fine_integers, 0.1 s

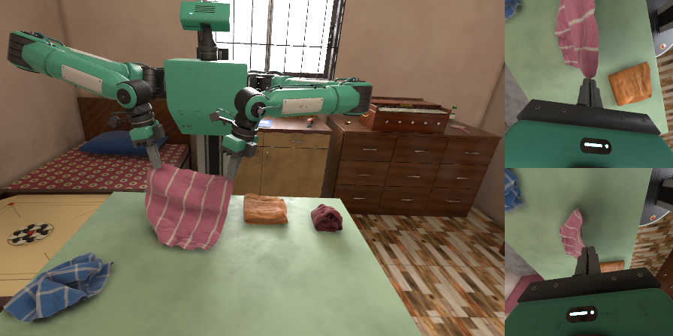R 508 -95 989, 2 21 -98, -100 0 -2, 2. L 560 131 987, -3 -23 -97, -86 51 -10, 1. Base. Camera 1265 176 1320, -92 2 -40, 0 100 4
50808,-9548,98902,-21060,20911,1981,224,56031,13122,98711,14620,-26020,2869,123,0,0,0

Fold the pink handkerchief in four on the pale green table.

50909,-10540,101454,-20959,20828,2326,511,54801,12488,101251,16289,-24748,3021,0,1,-7,-3
